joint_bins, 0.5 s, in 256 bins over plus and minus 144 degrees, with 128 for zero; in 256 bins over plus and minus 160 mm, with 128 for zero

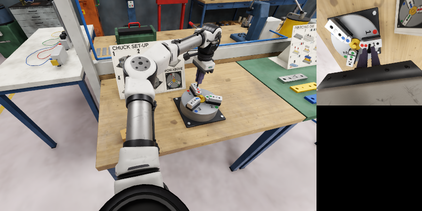R joints 3 105 95 63 -105 -93 -159, 768 -362 156, 0 0 -100, 100 6 0, 12. Torso joints 635. Base. Head -14 46. Camera 248 -19 577, 68 -17 -72, -24 -97 0

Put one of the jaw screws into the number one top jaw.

128 127 128 128 129 129 128 0 128 128 128 128 128 128
